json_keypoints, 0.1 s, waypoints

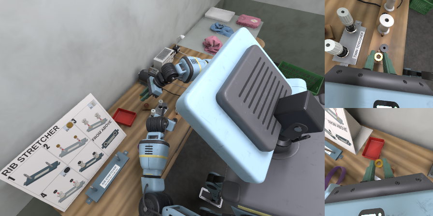R 625 -219 141, 58 38 -72, 55 -84 0, 23. L 453 -188 51, -8 -65 -75, -99 11 0, 23. Base. Camera 300 282 827, 23 -55 -80, -92 -39 0
{"right": {"points": [555.9, -264.0, 228.2, 613.6, -201.1, 141.2, 636.8, -236.7, 141.2]}, "left": {"points": [462.2, -109.4, 141.3, 431.8, -185.2, 50.8, 474.5, -190.0, 50.7]}, "base": [0.0, 0.0, 0.000]}

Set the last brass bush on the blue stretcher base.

{"right": {"points": [555.9, -262.8, 227.5, 615.4, -202.4, 140.5, 635.3, -233.2, 140.5]}, "left": {"points": [464.7, -38.8, 172.6, 459.1, -119.4, 81.9, 496.5, -113.1, 81.9]}, "base": [-0.3, 0.3, 0.000]}
